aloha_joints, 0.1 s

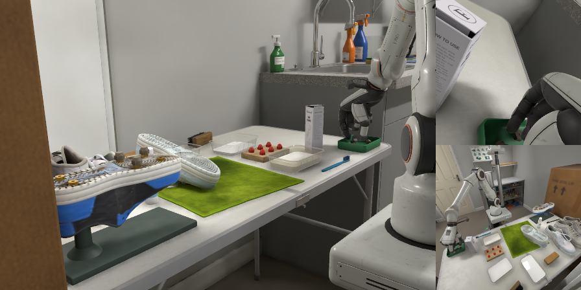R joints 57 16 110 31 28 -63, 451 -463 727, 0 0 -100, 85 -53 0, 9, tips 24 45 155, 25 88 157, 9 61 104, -14 56 91, -30 54 82. Torso joints 282. Base. Camera -164 844 1072, 66 -71 -24, -73 -68 -3
[0.993, 0.280, 1.927, 0.540, 0.484, -1.095, 0.06, 0.024, 0.045, 0.155, 0.025, 0.088, 0.157, 0.009, 0.061, 0.104, -0.014, 0.056, 0.091, -0.030, 0.054, 0.082, 0.282, 0.000, 0.000, 0.000]

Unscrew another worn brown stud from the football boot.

[0.993, 0.280, 1.927, 0.540, 0.484, -1.095, 0.06, 0.024, 0.044, 0.155, 0.025, 0.088, 0.157, 0.009, 0.062, 0.105, -0.014, 0.057, 0.094, -0.029, 0.056, 0.085, 0.282, 0.000, 0.000, 0.000]
